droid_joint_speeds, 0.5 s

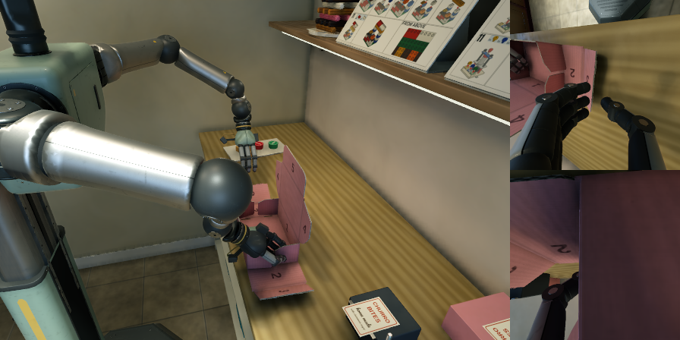R joints 82 23 -132 105 -24 -64 60, 574 -106 37, 76 1 -65, -2 100 -1, 0, tips 0 -8 144, 23 8 147, 0 7 146, -23 7 146. L joints 95 55 -125 85 -43 31 37, 549 303 104, 1 -50 -87, -2 87 -50, 16, tips 0 18 145, 23 -16 146, 0 -16 146, -23 -16 146. Torso joints 857. Base. Camera 362 -772 730, 17 85 -50, 98 -20 0

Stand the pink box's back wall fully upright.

[0.00, 0.00, 0.00, 0.01, 0.00, -0.01, 0.00, 1.00, 0.000, 0.000, 0.000, 0.000, 0.000, 0.000, 0.000, 0.000, 0.000, 0.000, 0.000, 0.000, -0.30, -0.15, 0.00, -0.27, 0.16, -0.05, -0.08, 0.87, 0.000, 0.000, 0.000, 0.000, 0.000, 0.000, 0.000, 0.000, 0.000, 0.000, 0.000, 0.000, 0.000, 0.000, 0.000, 0.000]
